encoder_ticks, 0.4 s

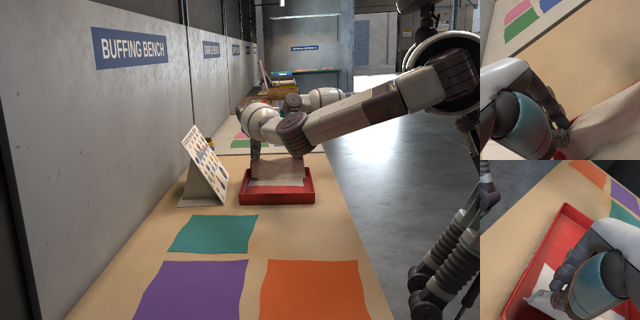R joints 66 62 -49 98 107 -83 -77, 602 -339 118, 0 -1 -100, -24 97 -1, 0, tips 21 51 152, 29 67 154, 6 66 153. L joints 88 -2 -67 59 72 -62 -26, 791 -290 118, 1 0 -100, -23 97 0, 0, tips 22 -51 151, 29 -70 154, 6 -68 152. Torso joints 490. Base. Camera 208 1539 586, 33 -91 -24, -94 -33 -5
2803,2758,1489,3165,3260,1103,1171,0,21,51,152,29,67,154,6,66,153,3046,2029,1281,2716,2872,1346,1751,0,22,-51,151,29,-70,154,6,-68,152,490,0,0,2048

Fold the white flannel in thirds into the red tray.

2795,2750,1484,3175,3248,1118,1181,0,23,64,147,29,56,150,6,64,152,3042,2051,1266,2738,2882,1357,1755,0,24,-62,147,29,-61,150,6,-66,152,490,0,0,2048
